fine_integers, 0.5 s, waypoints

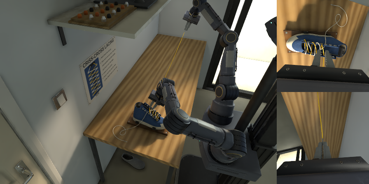R 395 -590 522, 24 -28 -93, 96 -5 26, 3. L 510 -22 193, 35 -3 -94, 93 -9 35, 13. Base. Camera 363 818 1047, 21 -73 -65, -96 -28 0
39460,-58999,52199,20409,18651,-141,279,51005,-2209,19330,21172,19225,3533,1258,0,0,0

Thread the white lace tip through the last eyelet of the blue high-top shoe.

38726,-52961,47199,23217,16343,-120,315,50977,1431,20330,24398,16502,2621,1258,-1,-11,-6
